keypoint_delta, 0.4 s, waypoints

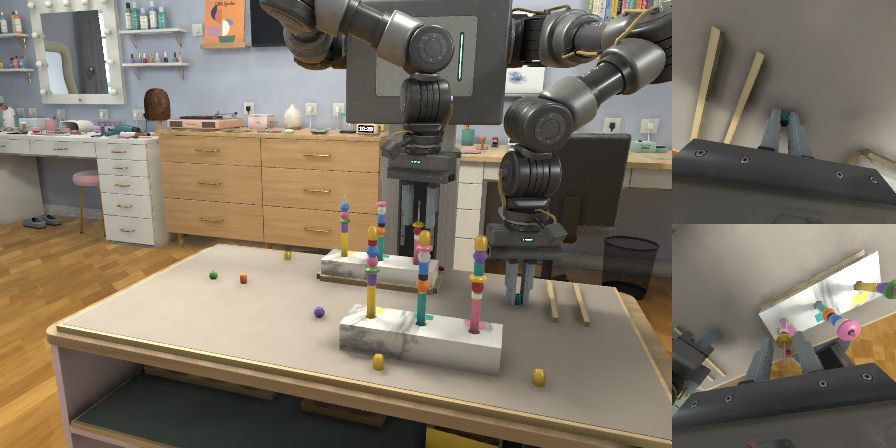R 150 219 873, 0 100 1, -84 0 55, 32. L 305 329 782, 0 100 0, -100 0 8, 12. Base. Camera 355, 0 25 97, 100 0 0

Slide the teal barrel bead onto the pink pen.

R489474491 L497466502504501500495501501 B500500500
